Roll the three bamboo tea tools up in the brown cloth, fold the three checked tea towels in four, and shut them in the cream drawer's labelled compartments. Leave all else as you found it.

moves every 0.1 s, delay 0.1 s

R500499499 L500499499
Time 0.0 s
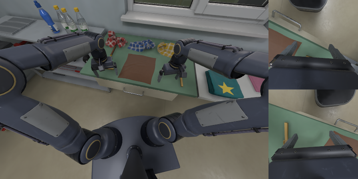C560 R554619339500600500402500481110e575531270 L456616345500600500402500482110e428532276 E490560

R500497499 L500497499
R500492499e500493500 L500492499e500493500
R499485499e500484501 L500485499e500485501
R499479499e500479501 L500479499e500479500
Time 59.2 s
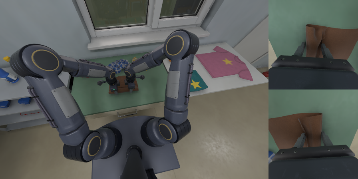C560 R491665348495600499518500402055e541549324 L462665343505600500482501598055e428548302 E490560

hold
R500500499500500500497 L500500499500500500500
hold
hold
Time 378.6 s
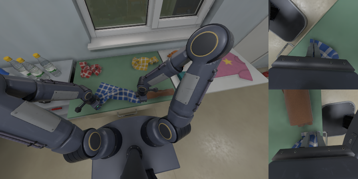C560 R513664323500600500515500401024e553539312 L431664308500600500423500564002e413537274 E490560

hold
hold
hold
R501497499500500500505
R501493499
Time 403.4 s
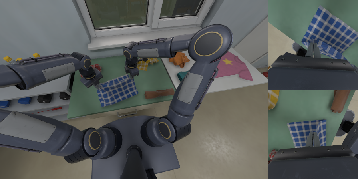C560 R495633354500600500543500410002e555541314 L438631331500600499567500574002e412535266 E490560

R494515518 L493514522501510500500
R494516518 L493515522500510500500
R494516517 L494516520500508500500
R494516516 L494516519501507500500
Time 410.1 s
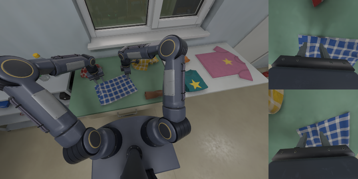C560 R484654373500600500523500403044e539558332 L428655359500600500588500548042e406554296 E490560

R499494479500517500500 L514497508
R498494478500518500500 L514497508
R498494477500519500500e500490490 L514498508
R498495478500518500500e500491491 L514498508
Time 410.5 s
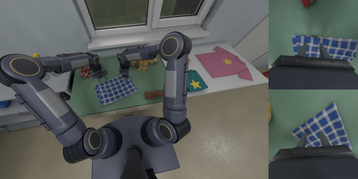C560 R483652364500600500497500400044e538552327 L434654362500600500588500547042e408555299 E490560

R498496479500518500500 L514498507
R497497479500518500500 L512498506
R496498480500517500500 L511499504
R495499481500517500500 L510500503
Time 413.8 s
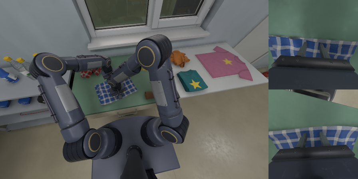C560 R469666331500600500412500453044e515547313 L449666369500600500588500547042e417564312 E490560

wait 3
R501502499500500500492 L500502499500500500494
hold
L501502499499500500492
R501502499500500500497
hold
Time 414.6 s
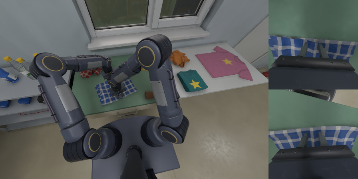C560 R469666331500600500412500453036e515547313 L449666369500600500588500547034e417564312 E490560

hold
R501502499500500500496 L500502499500501500495
hold
L500502499500500500500
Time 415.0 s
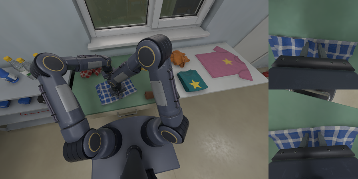C560 R469666331500600500412500453030e515547313 L449666369500600500588500547030e417564312 E490560

R501502499500500499495 L500502499500500500496
hold
R501502499500500500500
R501502499500500500496 L501502499500500500495
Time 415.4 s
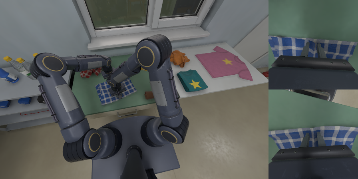C560 R469666331500600500412500453025e515547313 L449666370500600500589500546026e417564312 E490560

hold
R501502499500500500496 L501502498500500500496
hold
hold
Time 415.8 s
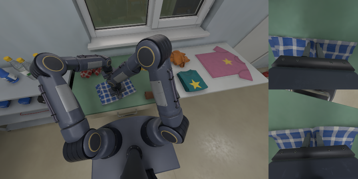C560 R469666331500600500412500453019e515547313 L449666369500600500589500546018e417564312 E490560

R502502500500500500495 L500502499500500500496
hold
hold
R501502499500500499496 L501502499499500500496
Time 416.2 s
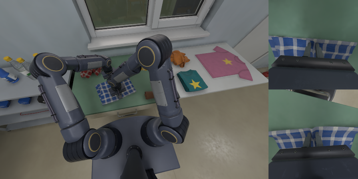C560 R469666332500600500412500453014e515547313 L449666370500600501589500547014e417564312 E490560

hold
hold
hold
R501502499500500500497 L500502498500500500497
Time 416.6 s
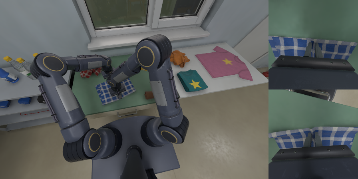C560 R469666332500600500412500453011e515547313 L449666370500600500589500547011e417564312 E490560

hold
L500502498
hold
R501502499500500500497 L500502498500500500497
hold
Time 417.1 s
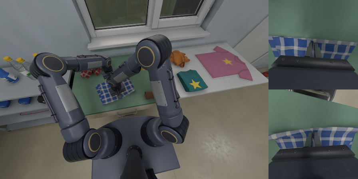C560 R469666331500600500412500453007e515547313 L449666369500600500589500547007e417564312 E490560

R502502499500500500497
hold
L500502499499500500497
hold
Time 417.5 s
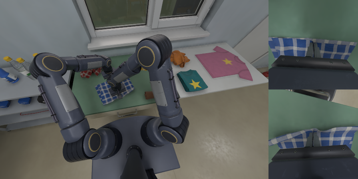C560 R469666331500600500412500453002e515547313 L449666369500600501589500547002e417564312 E490560

hold
hold
R501502499
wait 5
R501501499500500500510 L501501496500500500510
R501500499 L502500494
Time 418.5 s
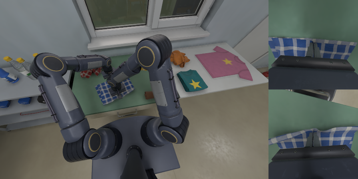C560 R469666331500600500411500453002e515547313 L449666369500600500589500547002e417564312 E490560

hold
hold
hold
R501500499500500500507 L501500499500500500507
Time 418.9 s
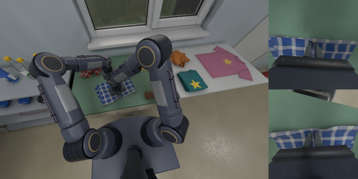C560 R469666331500600500411500453012e515547313 L450666368500600500589500547012e417563312 E490560

hold
R501500499500500500506 L501501499500500500506
hold
R500500500500500500507 L500500498500500500507
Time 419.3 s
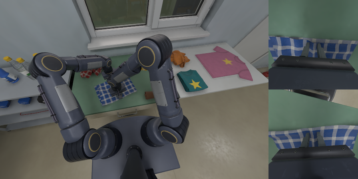C560 R469666331500600500411500454024e515546313 L450666368500600500588500547025e417563312 E490560

hold
R501500499500500500506 L500501499500500500506
R501500499
R500500499500500500507 L500500499500500500507
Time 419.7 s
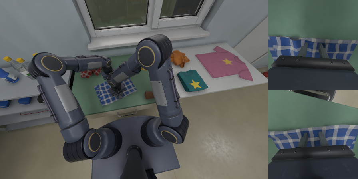C560 R469666331500600500411500453037e515547313 L450666368500600500588500547037e417563312 E490560

hold
hold
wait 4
R501498499501500501500 L500498500499500500500
R502495498502500501500 L500495501498500499500
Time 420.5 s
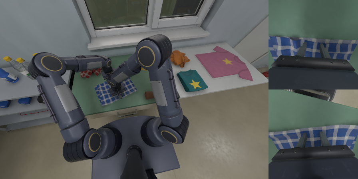C560 R469666331500600500411500453044e515547313 L450666368500600500588500547044e417563311 E490560

R503492496503500501500 L499492503497500499500
R502491495503500502500 L498490504497500499500
R503493495502500501500 L498493504498500499500
R503496495501500500500 L498496505
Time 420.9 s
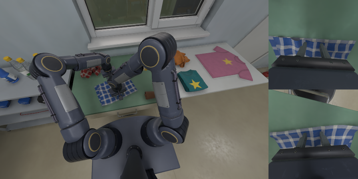C560 R470663330498600504411500454044e517544310 L449663370502600496588500547044e417564312 E490560

R503498495 L497499505
R503500495 L498500505
R502500496 L499500503
R501499497 L499499501
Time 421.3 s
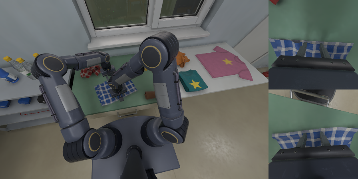C560 R471662328498600504412500453044e518542308 L448662372502600495588500547044e416566313 E490560

hold
R501500499
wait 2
R501502498 L501502499
R501504497 L501504498
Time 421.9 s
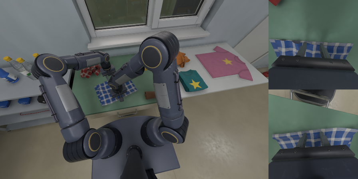C560 R471662328498600504411500453044e518542308 L447662372502600495588500547044e416566313 E490560

R502505497 L501505498
R502505498 L501505498
R501505499 L501505499
R500504499 L501504499
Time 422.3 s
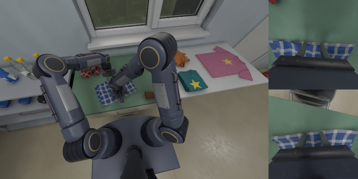C560 R472665327498600504411500454044e516543308 L448665372502600495588500547044e416567313 E490560

R500503499 L501503499
R501502499 L501502499
L501502499
R501502500
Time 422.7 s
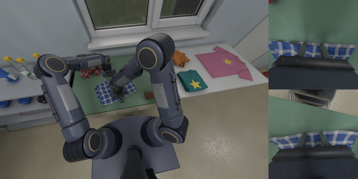C560 R472666327498600504411500453044e515543309 L448666372502600496588500547044e416567314 E490560

R501502500500500500494 L501502499500500500494
hold
hold
hold
hold
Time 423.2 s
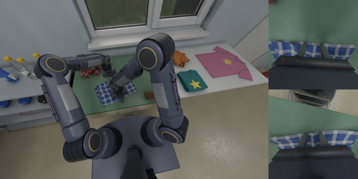C560 R471666327498600504411500453038e515544309 L448666372502600496589500547044e417567314 E490560

hold
hold
hold
R501502499501500500496 L500502499500500500496
hold
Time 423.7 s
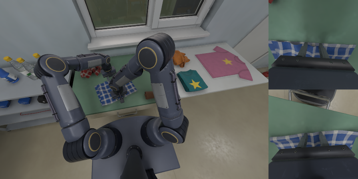C560 R471666327498600504411500454038e515544309 L448666372502600496588500547035e417567314 E490560

hold
hold
R501502500500500500496 L500502498500500500496
hold
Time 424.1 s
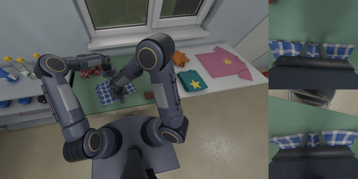C560 R471666327497600505412500453031e515543308 L448666372502600496589500547031e416567314 E490560

hold
R501502499500500499496 L501502499499500500496
hold
hold
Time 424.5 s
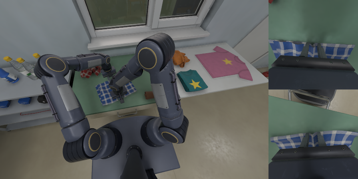C560 R471666327498600505412500453027e515543309 L448666372502600495588500547027e416567314 E490560

hold
R501502499500500500495 L500502499500500500495
hold
hold
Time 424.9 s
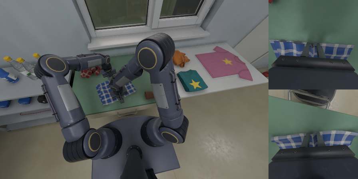C560 R471666327497600505412500453023e515543309 L448666372502600495588500547023e417568314 E490560

hold
R502502500500500500496 L500502499500500500496
hold
hold
R501502499500500499500
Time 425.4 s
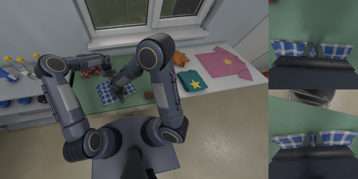C560 R471666327497600505412499453019e516543309 L448666372502600495588500547019e416568314 E490560

R501502499500500499496 L500502499500500500496
hold
hold
hold
R502502499500500500495 L501502499500500500495
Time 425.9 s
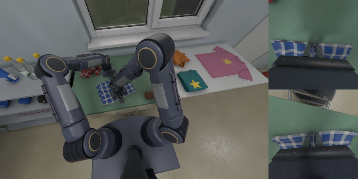C560 R471666327497600505412500453015e515543309 L448666372503600495588500547015e416568314 E490560

hold
hold
hold
R501502499500500499497 L500502499501500500497
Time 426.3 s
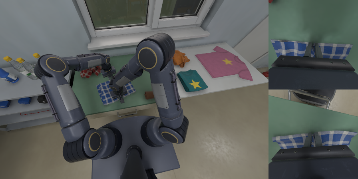C560 R471666327497600505412500453011e515543309 L448666372503600495588500547011e416568314 E490560

hold
L500502499500500500503
hold
R502502499500500500497 L501502499500500500497
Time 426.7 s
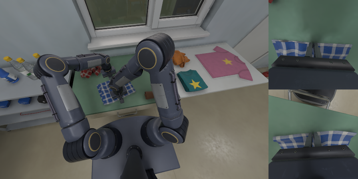C560 R471666327498600505412500453007e515543309 L448666372503600495588500547006e416567314 E490560

L500502499500500500497
L500502499
L500502499500500500497
R502502499500500499497
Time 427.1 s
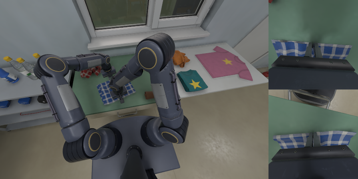C560 R471666327497600505412500453003e515543308 L448666372503600495588500547006e416568314 E490560

L500502499500500500497
hold
hold
hold
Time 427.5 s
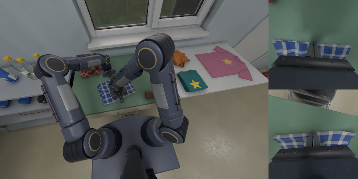C560 R471666327498600505412500453002e515543308 L448666372503600495588500547004e416568314 E490560

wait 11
R502499499 L500500499
R502497499 L500497499
R501493499 L501493499
R500490499 L501490499
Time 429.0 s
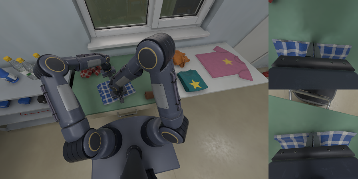C560 R472666327498600505412501453002e516543308 L448666372503600495588500547003e416567314 E490560

R500489499 L501488500
R500488499 L500487500
R501487499 L500487499
R501487499 L501487499
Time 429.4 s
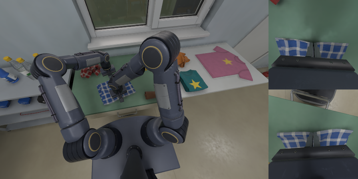C560 R472661327498600505412501453002e518541306 L448661372503600495588500547003e416565312 E490560

R500486499 L501486500
R500485499 L500485500
R501484499 L500483499
R501482499 L501482499
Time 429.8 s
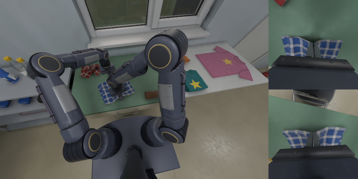C560 R471655327498600505412501453002e522539304 L448655372503600495588500547003e416562310 E490560

R501481499 L501480500
R500480499 L501480500
R500480499 L501480499
R501480500 L500479499
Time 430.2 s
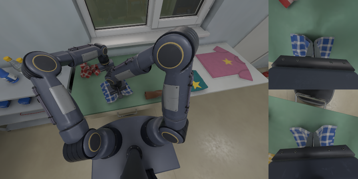C560 R471647327498600505412501453002e527536302 L448647372503600495588500547003e416559308 E490560

R501480499499500500500 L500479499
R501481499 L500480499
R501482500 L500482499
R501482500 L501482500
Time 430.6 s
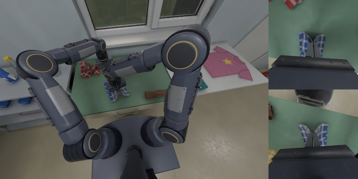C560 R472639327498600504412500453002e531534299 L448639372503600495588500547003e417556305 E490560

R502483500500499500500 L501483500500499501500
R505483501500497500500 L501483499500497501500
R508484503500495500500 L500484498500495500500
R509485504500494500500 L500484499500494500500
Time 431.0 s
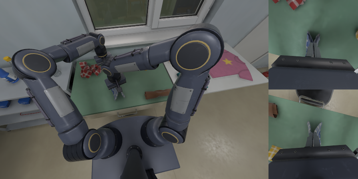C560 R473631327498600504413500451002e535532297 L448631372502600495587500549003e418554304 E490560

R508488503500495500500 L501487499500495500500
R507491502500496500500 L501491499500496500500
R504495501 L500495499
hold
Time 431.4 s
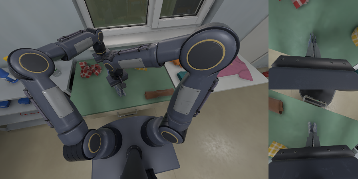C560 R476626329497600504416500445002e540531296 L448626371503600495584500555003e418552302 E490560

hold
hold
hold
hold
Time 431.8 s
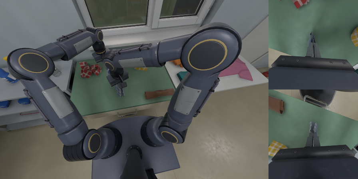C560 R476625329497600504417500445002e540531296 L448625371503600495583500555003e418552302 E490560

hold
R501499499
hold
hold
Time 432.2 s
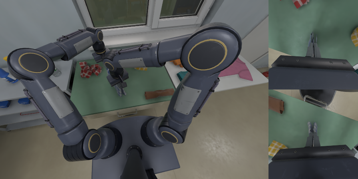C560 R476625329497600504417500445002e541531296 L448625371503600495583500555003e418552302 E490560

hold
hold
hold
hold
